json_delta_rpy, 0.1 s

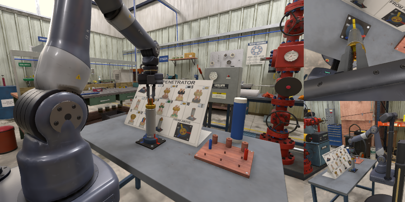R 464 48 207, 1 0 -100, 65 -76 0, 10. Base. Camera -39 -364 319, 76 62 -18, 63 -78 -1

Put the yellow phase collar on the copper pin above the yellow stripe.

{"arm": {"grip": 0.08}}
